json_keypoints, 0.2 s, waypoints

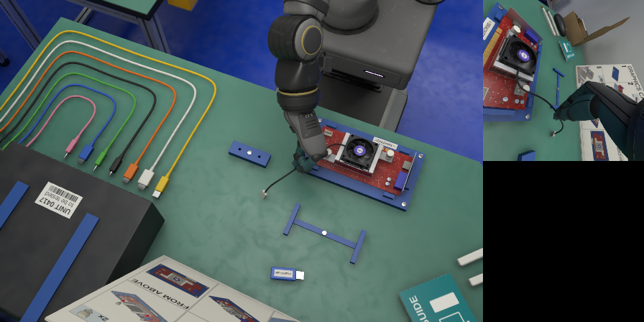R 519 62 67, 24 -20 -95, 63 77 0, 0, tips 13 35 106, 14 45 106, 5 37 56. Base. Camera 845 165 801, -36 -24 -90, -41 91 -8
{"arm": {"points": [489.8, 86.0, 181.3, 512.2, 54.6, 67.2, 524.9, 70.1, 67.2], "thumb": [12.8, 35.0, 105.8], "index": [13.5, 45.4, 106.0], "middle": [5.0, 36.9, 55.9]}, "base": [0.0, 0.0, 0.000]}

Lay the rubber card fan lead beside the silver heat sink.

{"arm": {"points": [493.8, 83.9, 176.0, 516.3, 52.6, 62.0, 529.0, 68.1, 62.0], "thumb": [12.8, 40.0, 103.8], "index": [14.6, 40.4, 104.0], "middle": [5.0, 36.9, 56.4]}}
